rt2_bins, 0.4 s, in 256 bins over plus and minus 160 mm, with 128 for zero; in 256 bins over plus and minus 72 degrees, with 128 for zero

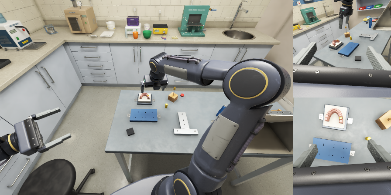R 521 -260 185, 35 -5 -93, -18 -98 -2, 110. L 410 169 248, 27 -96 -7, -93 -24 -29, 110. Base. Camera 47 -30 643, 66 -27 -70, -38 -93 0

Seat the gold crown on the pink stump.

0 115 129 128 128 122 128 0 128 128 128 128 128 128 0 128 128 128
